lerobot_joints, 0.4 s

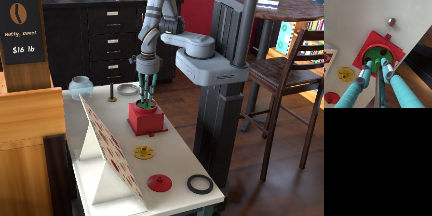R joints 49 -97 27 128 -7 28 -125, 360 96 154, 0 0 -100, -26 -97 0, 26. Torso joints 792. Camera 845 1410 920, -34 -79 -50, -93 36 6
{"j1.pos": 49.4, "j2.pos": -96.9, "j3.pos": 27.4, "j4.pos": 128.2, "j5.pos": -7.2, "j6.pos": 28.1, "j7.pos": -124.8, "grip.pos": 21, "t1.pos": 791.5}

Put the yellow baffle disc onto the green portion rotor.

{"j1.pos": 44.0, "j2.pos": -91.5, "j3.pos": 10.9, "j4.pos": 124.3, "j5.pos": -13.6, "j6.pos": 52.3, "j7.pos": -131.4, "grip.pos": 21, "t1.pos": 791.6}
